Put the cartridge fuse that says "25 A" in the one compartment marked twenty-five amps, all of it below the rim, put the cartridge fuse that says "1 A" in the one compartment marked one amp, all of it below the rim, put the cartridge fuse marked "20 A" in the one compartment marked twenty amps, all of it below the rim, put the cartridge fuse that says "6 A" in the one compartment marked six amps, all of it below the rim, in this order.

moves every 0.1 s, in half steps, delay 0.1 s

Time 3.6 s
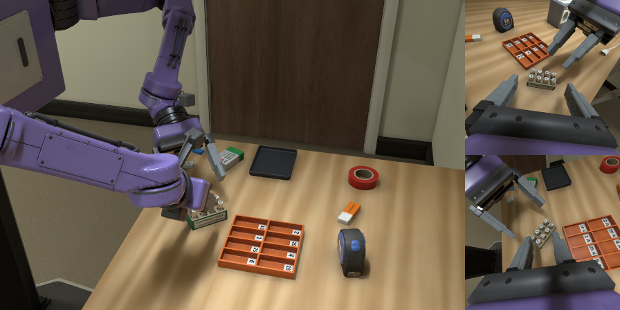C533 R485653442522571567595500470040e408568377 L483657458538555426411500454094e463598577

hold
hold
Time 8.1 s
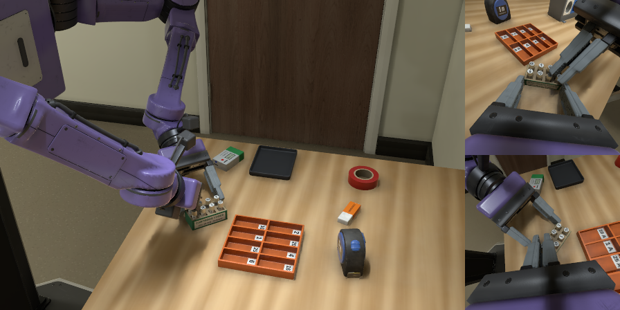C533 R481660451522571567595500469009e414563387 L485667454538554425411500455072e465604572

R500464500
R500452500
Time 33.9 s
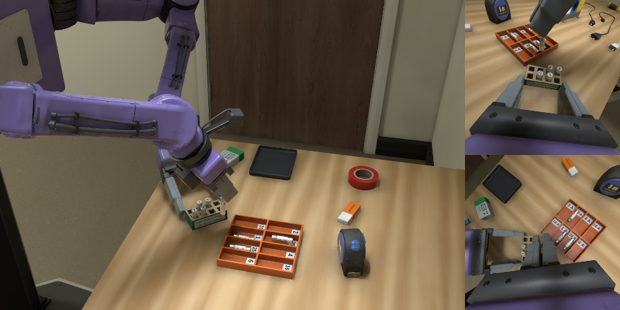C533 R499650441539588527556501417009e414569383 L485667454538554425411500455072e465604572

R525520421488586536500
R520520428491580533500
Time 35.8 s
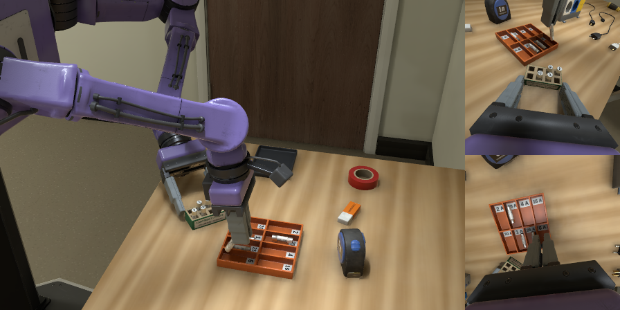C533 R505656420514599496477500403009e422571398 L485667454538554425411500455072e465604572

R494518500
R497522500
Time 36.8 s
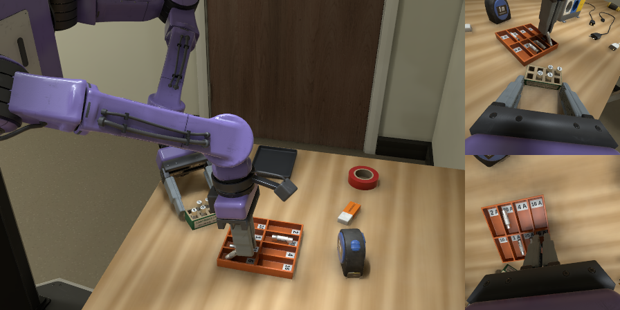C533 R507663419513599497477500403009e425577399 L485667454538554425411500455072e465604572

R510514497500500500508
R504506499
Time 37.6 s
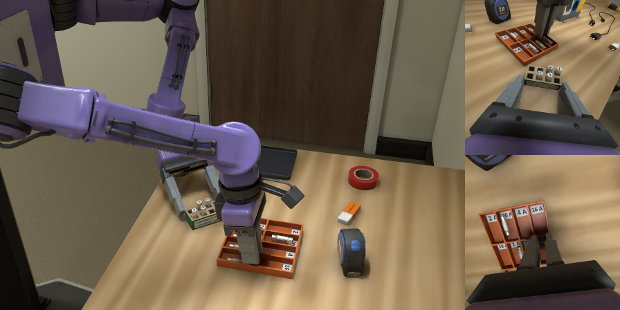C533 R509665418513599497476500403017e426580401 L485667454538554425411500455072e465604572

R497480500
R488462502
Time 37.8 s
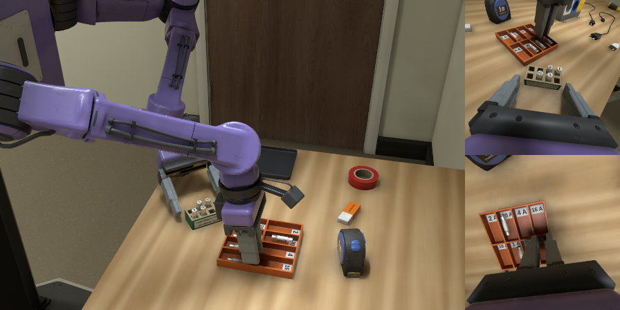C533 R509665418513599497476500403017e426580401 L485667454538554425411500455094e465604572

R478448505500500500531 L498498501
R465436508 L495488507
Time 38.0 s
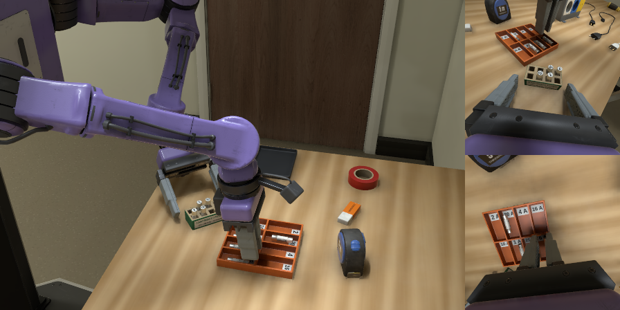C533 R508662418514599497476500403017e425579400 L485667454538554425411500455094e465604572

R458428512500500500540e469428479 L493476514
R453428513500500500532e466428479 L488458523
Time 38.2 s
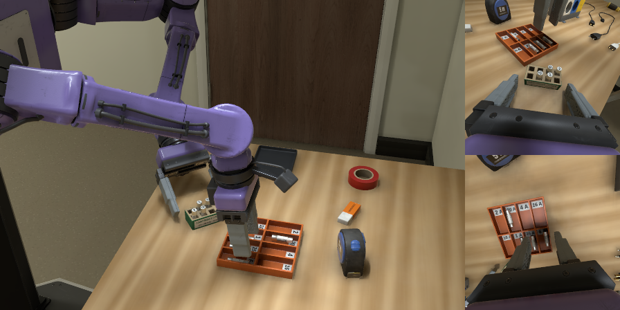C533 R506657419514599496476500403058e424574398 L485666455538554425411500455094e465604573

R453432513e465432483 L483442533
R461446509 L478432539
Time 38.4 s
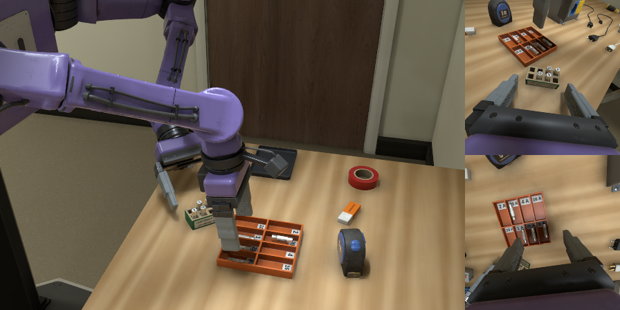C533 R502651420514599496476500403080e421568397 L484663456538554425411500455094e464602575

R468460506 L478430539
R480476504 L481438534
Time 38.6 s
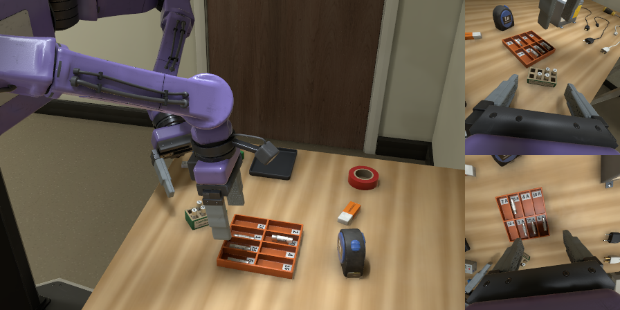C533 R499646421514599496476500403080e418563395 L482657460538554425411500455094e462599579

L488454526
L492472515
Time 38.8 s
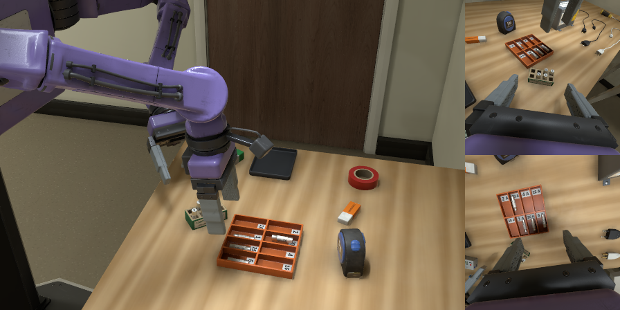C533 R497644421514599496477500403080e416560394 L480652463538554425411500454094e460596583

hold
hold
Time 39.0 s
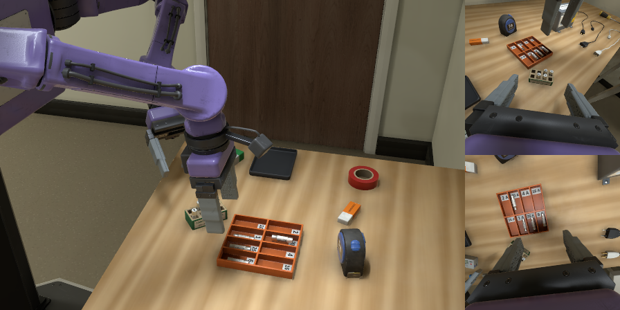C533 R497644421514599496477500403080e416560394 L480650464538554425411500455094e458594585

L500498500
hold
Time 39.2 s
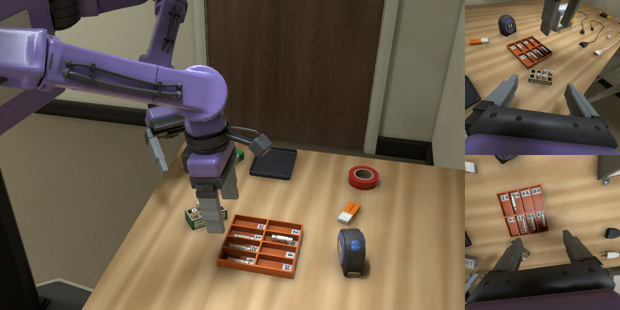C533 R497644421514599497476500403080e416560394 L480649464538554425411500455094e458594585

hold
hold
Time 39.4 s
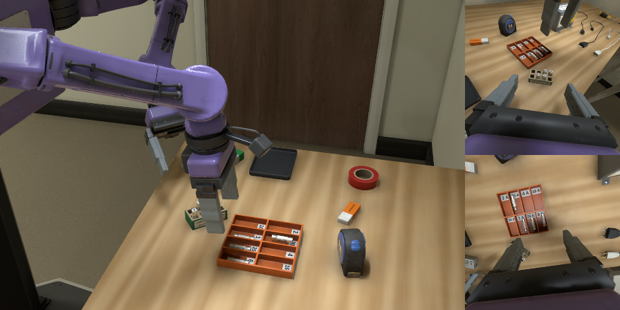C533 R497644421514599497477500403080e416560394 L480649464538554425411500455094e458594585

hold
hold
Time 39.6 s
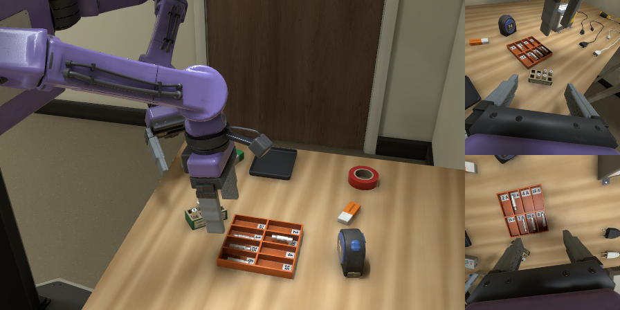C533 R497644421514599497477500403080e416560394 L480649464538554425411500455094e458594585

hold
R500500500
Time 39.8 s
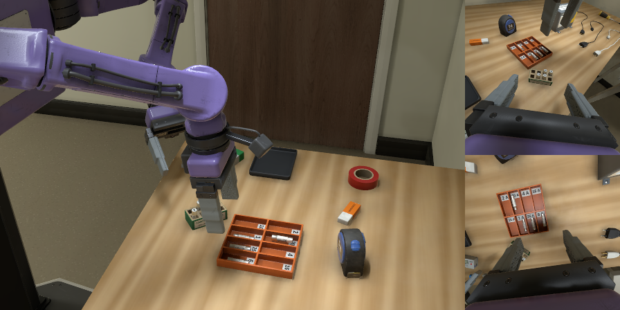C533 R497644421514599497477500403080e416560394 L480649464538554425411500455094e458594585

done
